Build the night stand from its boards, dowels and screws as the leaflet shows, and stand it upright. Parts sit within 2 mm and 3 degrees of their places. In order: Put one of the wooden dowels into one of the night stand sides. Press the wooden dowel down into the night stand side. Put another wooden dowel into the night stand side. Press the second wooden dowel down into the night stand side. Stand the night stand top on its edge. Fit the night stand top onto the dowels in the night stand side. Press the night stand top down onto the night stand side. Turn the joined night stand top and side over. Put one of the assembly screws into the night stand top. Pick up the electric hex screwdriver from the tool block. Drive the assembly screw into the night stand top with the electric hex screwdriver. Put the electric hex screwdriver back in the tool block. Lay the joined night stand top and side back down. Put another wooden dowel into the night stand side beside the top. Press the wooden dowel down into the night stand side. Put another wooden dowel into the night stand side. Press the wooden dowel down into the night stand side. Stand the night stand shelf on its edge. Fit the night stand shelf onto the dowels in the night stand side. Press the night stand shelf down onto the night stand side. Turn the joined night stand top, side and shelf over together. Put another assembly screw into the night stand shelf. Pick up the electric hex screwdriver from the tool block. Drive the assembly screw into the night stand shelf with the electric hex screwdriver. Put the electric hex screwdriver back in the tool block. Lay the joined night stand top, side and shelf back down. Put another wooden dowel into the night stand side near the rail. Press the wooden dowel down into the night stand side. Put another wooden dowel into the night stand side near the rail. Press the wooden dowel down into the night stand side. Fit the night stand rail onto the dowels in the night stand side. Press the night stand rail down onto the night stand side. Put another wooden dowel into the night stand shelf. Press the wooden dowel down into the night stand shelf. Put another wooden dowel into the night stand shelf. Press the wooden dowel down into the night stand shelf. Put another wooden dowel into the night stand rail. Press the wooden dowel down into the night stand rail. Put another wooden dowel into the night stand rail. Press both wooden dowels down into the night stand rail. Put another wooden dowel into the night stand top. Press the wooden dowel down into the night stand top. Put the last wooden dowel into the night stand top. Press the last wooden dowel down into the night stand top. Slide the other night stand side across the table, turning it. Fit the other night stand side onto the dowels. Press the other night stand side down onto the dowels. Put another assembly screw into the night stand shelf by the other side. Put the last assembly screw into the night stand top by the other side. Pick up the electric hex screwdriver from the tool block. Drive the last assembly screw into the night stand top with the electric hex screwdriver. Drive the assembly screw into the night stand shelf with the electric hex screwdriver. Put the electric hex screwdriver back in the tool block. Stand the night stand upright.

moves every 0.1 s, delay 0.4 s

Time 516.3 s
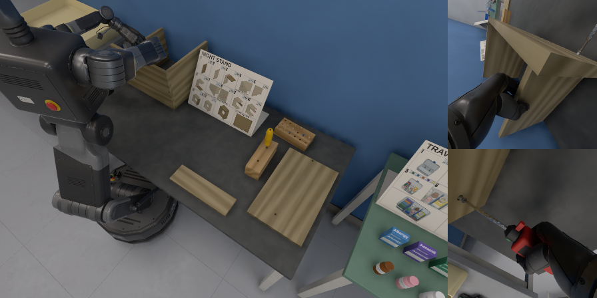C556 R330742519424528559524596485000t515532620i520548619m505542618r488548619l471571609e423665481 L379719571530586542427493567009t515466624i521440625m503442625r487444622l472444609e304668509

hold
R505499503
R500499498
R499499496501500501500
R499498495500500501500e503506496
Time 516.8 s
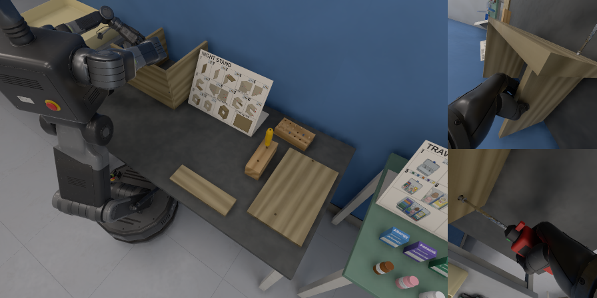C556 R330742519424528559524596485000t515533620i520548619m505542618r488548619l471571609e423665481 L379719571530586542427493567009t515466624i521440625m503442625r487444622l472444609e304668509

R499497496e504509495
R499498496e506513493
R498498494501500503500e505512493
R496498492t504538480l501497500e503511494
R495498490e501510495
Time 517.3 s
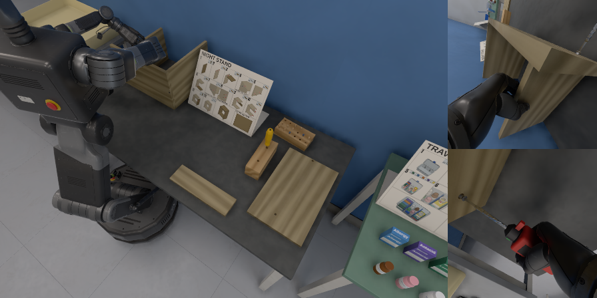C556 R329742518425530558526595484000t516533620i521548619m505542618r488548619l472570609e422665482 L379719571530586542427493568009t516465624i521440625m503442625r487444622l472444609e303668509

R493498488
R492498486
R495498491
R497499495
R499499497500501500500 Lt506451467
